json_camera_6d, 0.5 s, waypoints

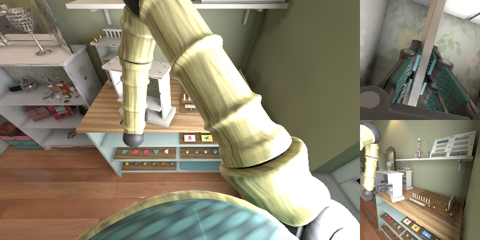R -212 -94 763, -8 -72 69, -1 -70 -72, 9. Base. Camera 615, 0 -69 -73
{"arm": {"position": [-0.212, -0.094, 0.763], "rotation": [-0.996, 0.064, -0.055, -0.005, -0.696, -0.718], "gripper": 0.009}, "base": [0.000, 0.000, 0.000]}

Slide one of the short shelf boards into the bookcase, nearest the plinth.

{"arm": {"position": [-0.204, -0.113, 0.781], "rotation": [-0.997, 0.065, -0.052, -0.008, -0.697, -0.717], "gripper": 0.000}, "base": [0.000, 0.000, 0.000]}
